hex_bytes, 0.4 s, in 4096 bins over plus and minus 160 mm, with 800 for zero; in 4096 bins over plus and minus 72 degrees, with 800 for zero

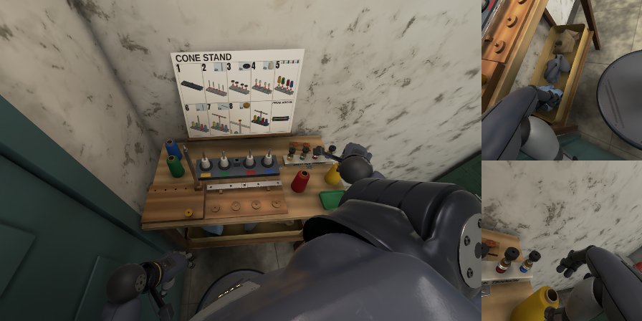R 376 526 405, 20 94 27, 55 -34 77, 55, tips 15 12 125, 24 81 125, 6 82 126, -10 40 66, -21 39 60. L -199 683 56, -14 96 -24, -58 -28 -77, 96, tips 15 12 123, 21 -106 124, 4 -106 125, -13 -107 122, -28 -104 102. Base. Head -33 52. Camera 661, 0 79 61, 100 0 0

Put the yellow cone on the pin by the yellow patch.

7E27999478008008008A58018337FF7FE7DF8008007E0802800800800800800800800800800800800800000800800800800800800800800800800800800800800800800800800800800
